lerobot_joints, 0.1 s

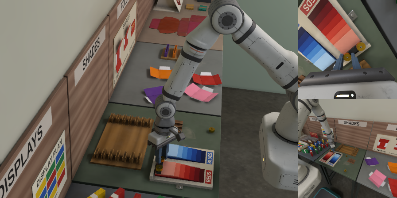R joints -9 45 116 0 20 45, 521 70 50, 0 0 -100, 59 81 0, 24. Torso joints 603. Base. Camera 413 1366 1067, 11 -85 -51, -99 -16 5
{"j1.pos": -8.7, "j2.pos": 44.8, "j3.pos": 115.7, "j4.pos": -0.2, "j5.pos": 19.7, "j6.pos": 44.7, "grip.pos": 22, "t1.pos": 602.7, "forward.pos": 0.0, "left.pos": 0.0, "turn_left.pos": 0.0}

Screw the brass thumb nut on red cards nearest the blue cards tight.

{"j1.pos": -8.7, "j2.pos": 44.8, "j3.pos": 115.8, "j4.pos": -0.9, "j5.pos": 19.2, "j6.pos": 73.5, "grip.pos": 0, "t1.pos": 602.7, "forward.pos": 0.1, "left.pos": 0.0, "turn_left.pos": 0.0}
